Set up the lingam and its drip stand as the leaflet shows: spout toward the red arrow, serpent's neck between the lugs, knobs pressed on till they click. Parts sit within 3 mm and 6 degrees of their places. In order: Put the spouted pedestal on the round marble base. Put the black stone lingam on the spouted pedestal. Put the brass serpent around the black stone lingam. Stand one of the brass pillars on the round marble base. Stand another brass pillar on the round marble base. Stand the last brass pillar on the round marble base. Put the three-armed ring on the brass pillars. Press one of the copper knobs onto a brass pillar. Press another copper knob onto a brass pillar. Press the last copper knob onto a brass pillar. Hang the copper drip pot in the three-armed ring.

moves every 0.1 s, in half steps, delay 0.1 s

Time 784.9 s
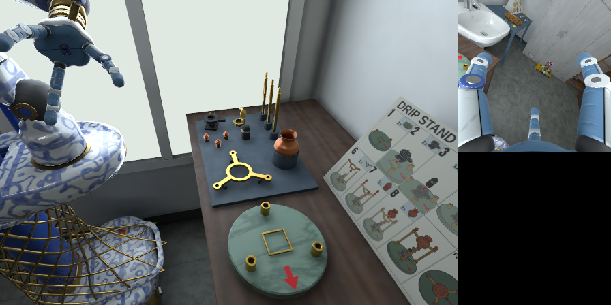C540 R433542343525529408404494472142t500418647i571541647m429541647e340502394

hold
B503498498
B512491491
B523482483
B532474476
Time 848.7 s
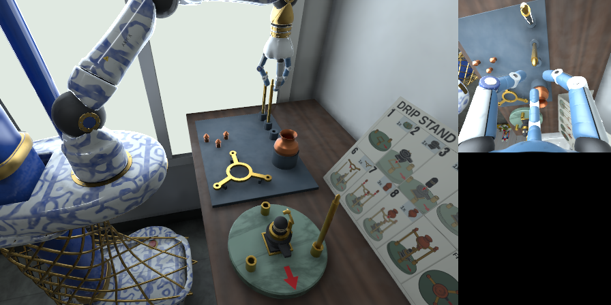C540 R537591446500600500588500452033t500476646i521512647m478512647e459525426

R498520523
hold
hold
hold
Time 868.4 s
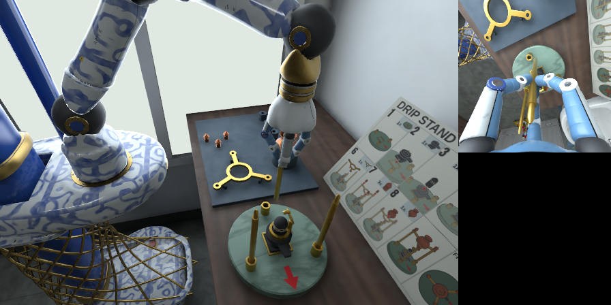C540 R525589351498600503573504432006t500487644i508505643m491505643e459511391

R475512502
R479514502
R485516503
R493514500
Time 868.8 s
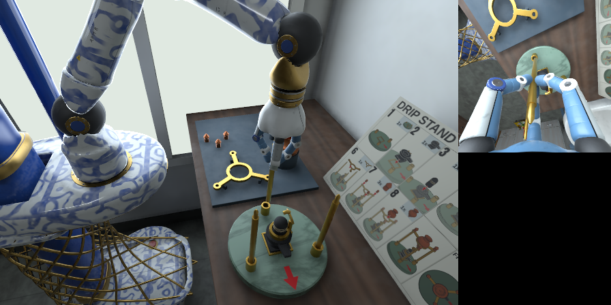C540 R521592352497600503573504432006t500487644i508505643m491505643e457509392

R497512499498500501500
R500510500
R500514500
R500518500
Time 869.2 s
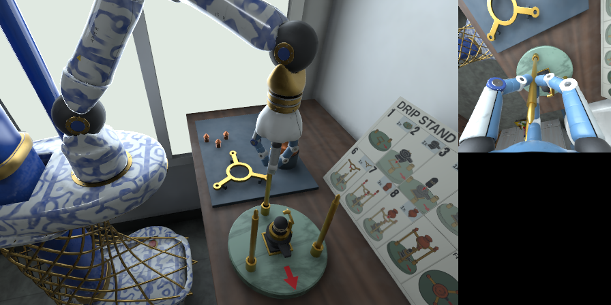C540 R521595352497600503573504432006t500487644i508505643m491505643e457510392

R500524500
R500528500
R500526500
R500520500
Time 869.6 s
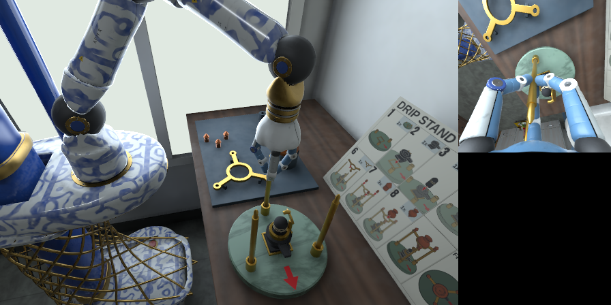C540 R521600352496600503573504432006t500487644i508505643m491505643e459511392

R500512500
hold
Ri480486484
hold
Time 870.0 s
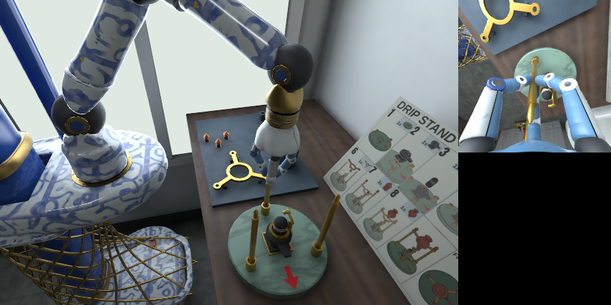C540 R521602352497600503573504432006t500487644i508504643m491505643e460511392

hold
R500500500t500510495i489493493m511493493
Rt500501500i499500500m501500500
Rt500499500i500501500m499500500
Rt500499500i501501500m499501500
Rt500498499i501501499m499501499
Ri502501500m498501500
Rt500498500i502501500
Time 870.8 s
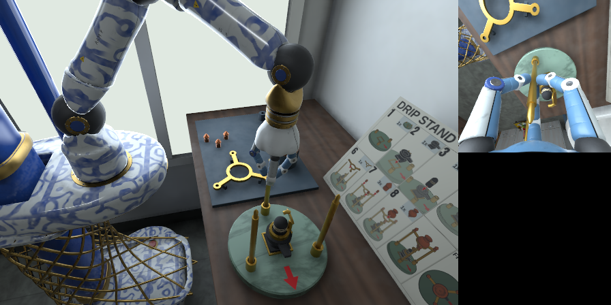C540 R521602352497600503573504432012t500484644i511506643m489506643e460511392

Rt500499500
R500490500t500494502i507504502m494504502
R500476500t500493502i508505502m492504502
R497456502t500494502i508504502m493504502
R493438504500498500500i505503502m495503502
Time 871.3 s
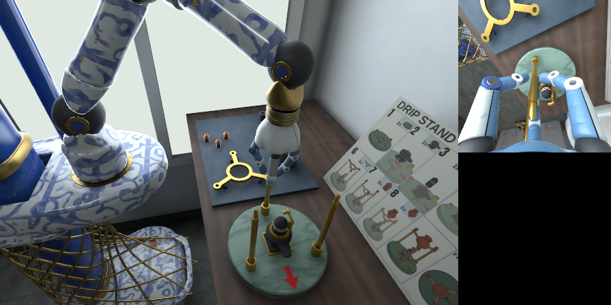C540 R521600352497600503573504432023t500479645i516509645m484509645e459511392

R477456516500494500500t500494500i506504501m494504501e464476507
R451502535499486498500t500489500i510506501m490506501e450470514
R435542551499482498500t500485500i513508500m487508500
R434558556499478498500t500483500i515509500m485509500
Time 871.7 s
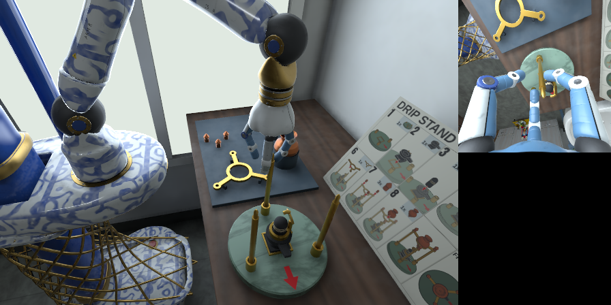C540 R516593355498600502576503436040t500471646i524514647m476514646e451506394

R447562562500476500500t500482500i516509500m484509500
R463564570500476500500t500482500i517509500m483509500
R481564575499478498500t500487500i513507500m487507500
R496562580499478498500
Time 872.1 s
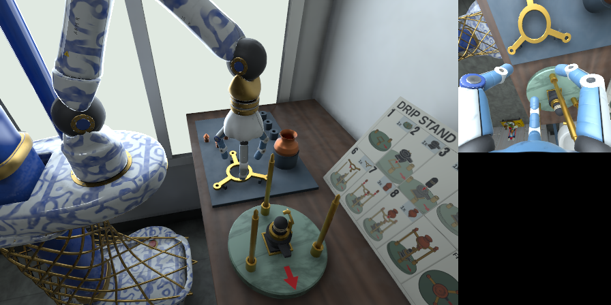C540 R505607369498600501586502449083t500449646i543525647m457524647e442502396

R503558577499480498500
R506554566501484497500
R505546547502488499500
R503534527502492499500
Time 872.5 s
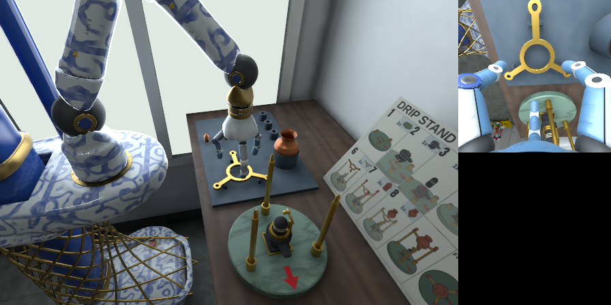C540 R505619384500600500593500462099t500442646i550529647m450528647e445505402

R503520512
R501508504502498499500
R500502500
R500500500
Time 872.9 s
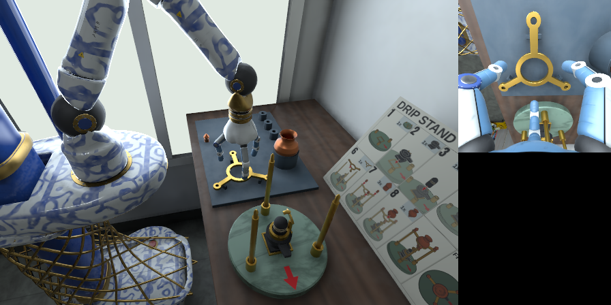C540 R506624388500600500594500466100t500442646i550529647m450528647e448506404

hold
hold
R500510500t500502500m501500500
R498522501497500499500t500508500i493496500m508496500
R498534501t500503500i498499500m502499500
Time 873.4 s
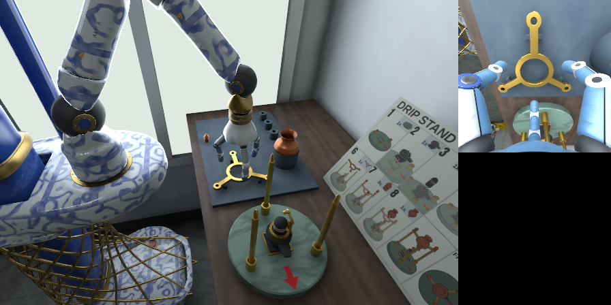C540 R506626388500600500594500466098t500443646i550529647m450528647e449507404

R498538501t500502500i497498500m504498500
R500534500t500510500i486492499m514492499
R500524500t500501500i498499500m501499500
R500512500t500507499i491495499m508495499
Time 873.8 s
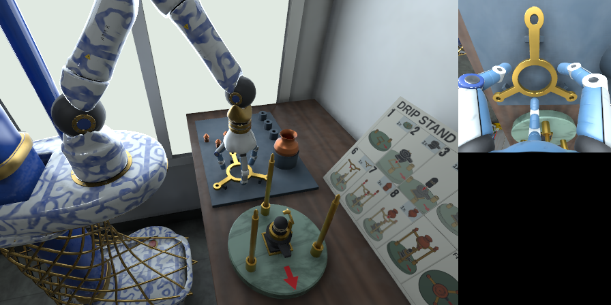C540 R506633388500600499594500466078t500452647i541523647m460523646e453510405

Rt500496500i505503500m495503500
hold
Rt500504500i495497500m506497500
Rt500518498i478488496m522488496
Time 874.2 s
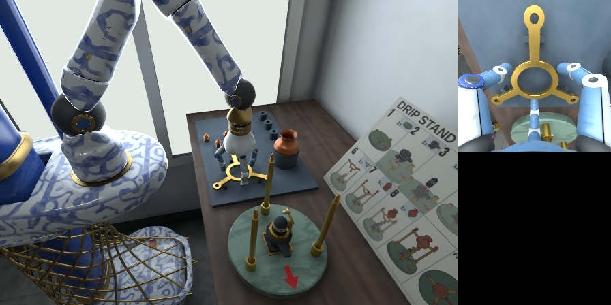C540 R506634388500600499594500466085t500450647i544525647m456525646e454511406

Rt500528494i466481489m533481489
Rt500504500i494496499m507496499
Rt500514497i482489495m519490495
Rt500523494i471483490m529484490
